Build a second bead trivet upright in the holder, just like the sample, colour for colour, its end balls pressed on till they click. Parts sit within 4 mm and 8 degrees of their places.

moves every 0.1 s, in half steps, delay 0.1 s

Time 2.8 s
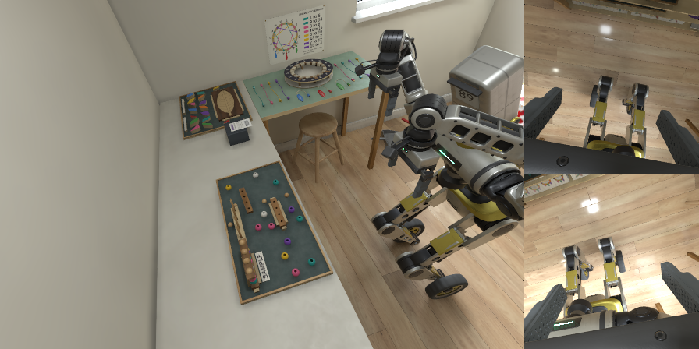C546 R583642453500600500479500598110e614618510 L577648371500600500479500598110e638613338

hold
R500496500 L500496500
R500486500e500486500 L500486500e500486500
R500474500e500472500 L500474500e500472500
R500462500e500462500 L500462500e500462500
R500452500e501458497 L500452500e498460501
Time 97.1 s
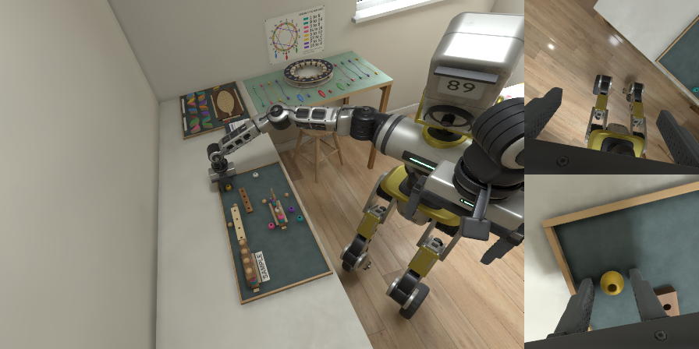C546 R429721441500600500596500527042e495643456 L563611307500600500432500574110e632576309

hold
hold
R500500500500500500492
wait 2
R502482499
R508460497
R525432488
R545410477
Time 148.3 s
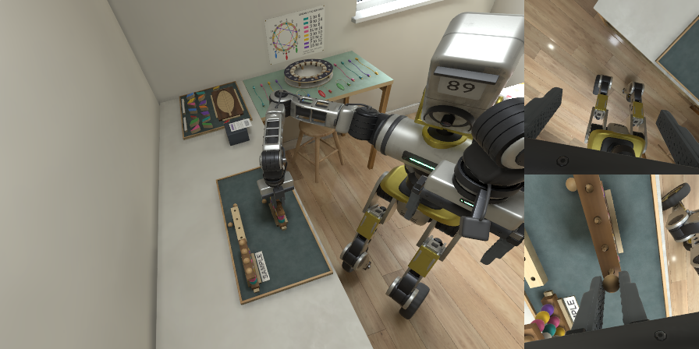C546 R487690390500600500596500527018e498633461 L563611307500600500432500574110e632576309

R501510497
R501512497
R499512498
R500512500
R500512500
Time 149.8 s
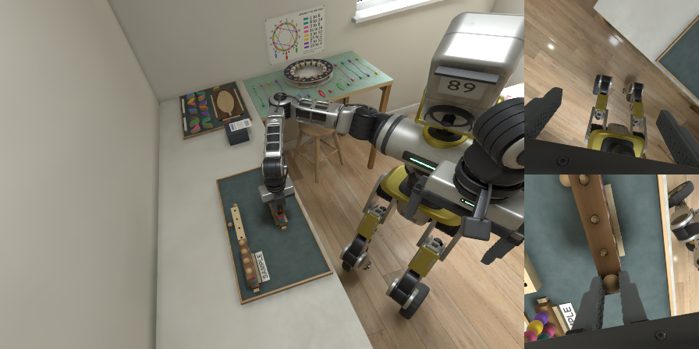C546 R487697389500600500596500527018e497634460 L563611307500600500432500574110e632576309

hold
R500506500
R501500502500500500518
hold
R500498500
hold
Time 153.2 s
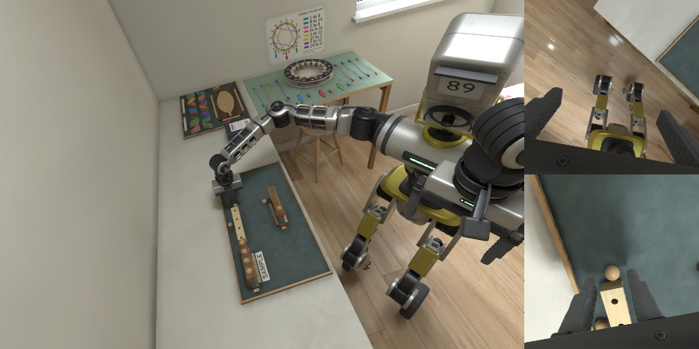C546 R438714416500600500596500527036e495640456 L563611307500600500432500574110e632576309

R500534500
R500526500
R500516500
hold
R500502500
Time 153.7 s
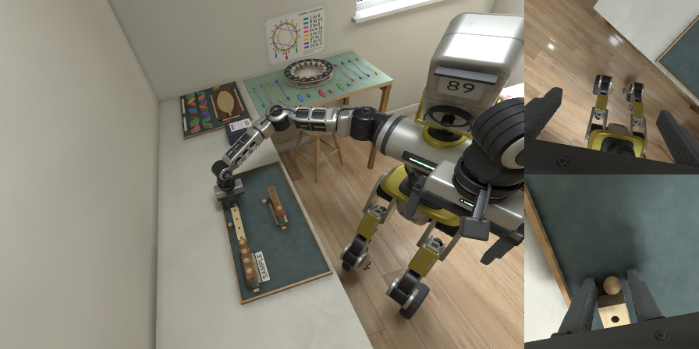C546 R438721416500600500596500527036e494642454 L563611307500600500432500574110e632576309

R500500500500498500473
hold
hold
hold
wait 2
R500482500
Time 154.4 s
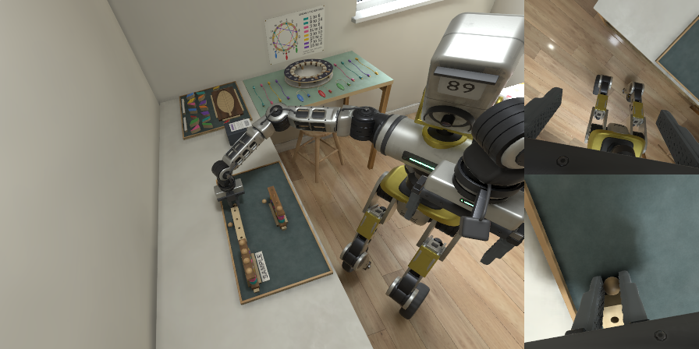C546 R438721416500600500596500528018e494642454 L563611307500600500432500574110e632576309

R500458500
R500426500
R503402498
R520392491e509466520
R543398485
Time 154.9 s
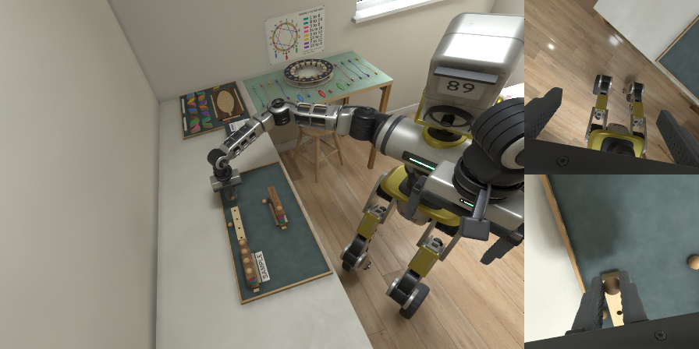C546 R439704416499600500596501528018e496638458 L563611307500600500432500574110e632576309

R574428474
R601460463
R618484456501502497500
R622496455
R620502457
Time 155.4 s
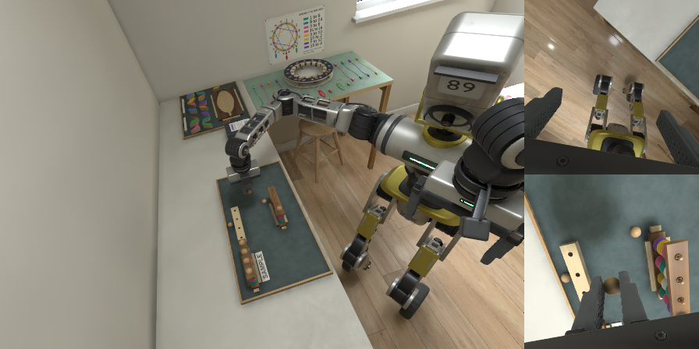C546 R462690407499600500596501527018e501635467 L563611307500600500432500573110e632576309

R611502461
R583504470
R554504480
R527502489
hold
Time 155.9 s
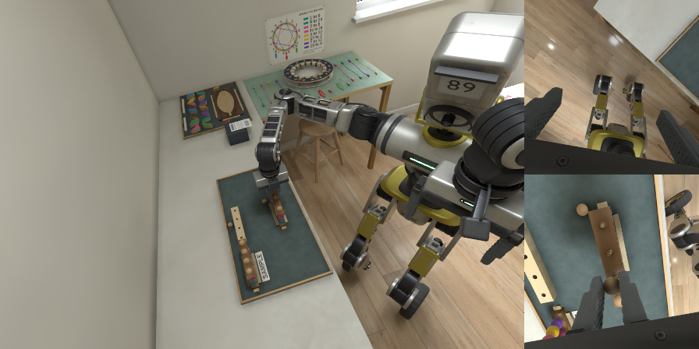C546 R484690399500600500596500527018e502636469 L563611307500600500432500574110e632576309

hold
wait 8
R500502500
R501506497
R501508494
R501510497
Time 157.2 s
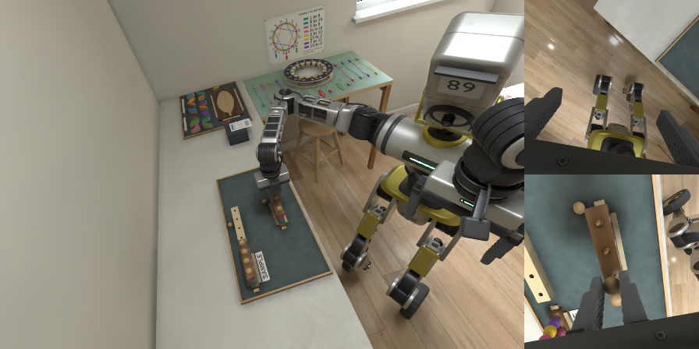C546 R484691399500600500596500527018e502636469 L563611307500600500432500574110e632576309

R500512500
R500512500
R500510500
R500510500
R500512500
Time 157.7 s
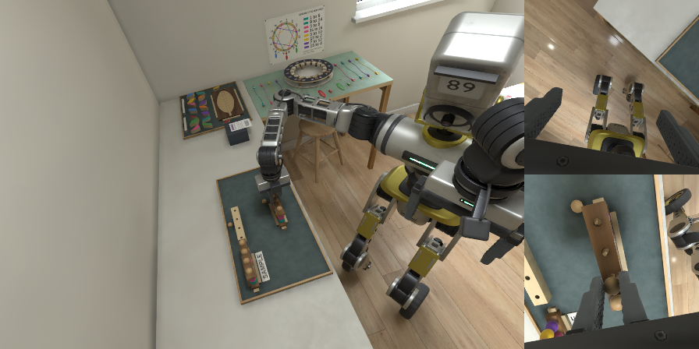C546 R485694398500600500596500527018e501636468 L563611307500600500432500574110e632576309

R500512500
R500512500
R500514500
R501516502
R499520503
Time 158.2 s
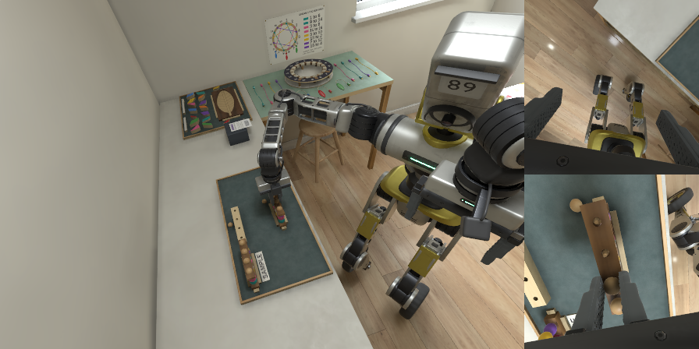C546 R485696398500600499596500527018e501637468 L563610307500600500432500574110e632575309

R499522503
hold
hold
hold
R501506502e501494497
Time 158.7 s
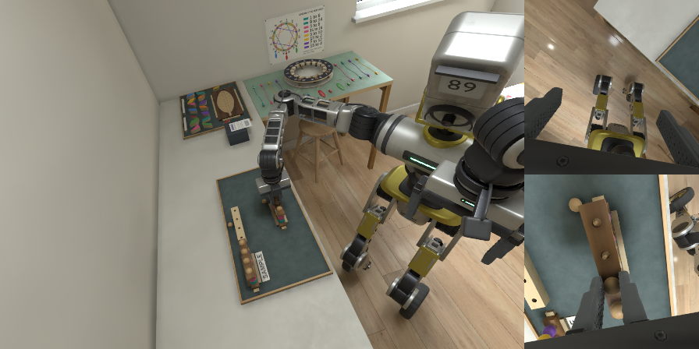C546 R484697398500600499596500527018e501637468 L563611307500600500432500574110e632575309

R501500502502500499518
hold
hold
hold
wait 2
R500480500
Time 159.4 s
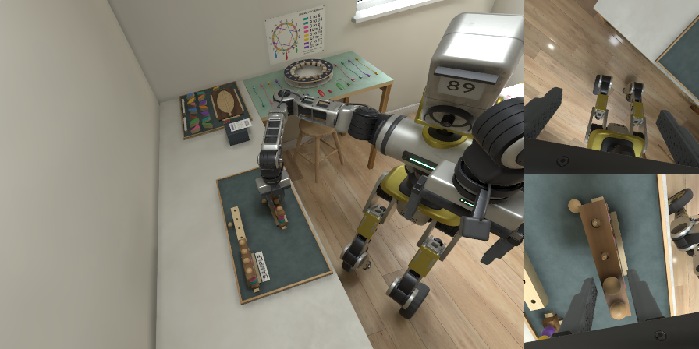C546 R485697398500600500596500527036e501636468 L563610307500600500432500574110e632576309

R498458501
R490436500500510500500
R479428497500524500500
R465446495500540500500
R452474494500554500500
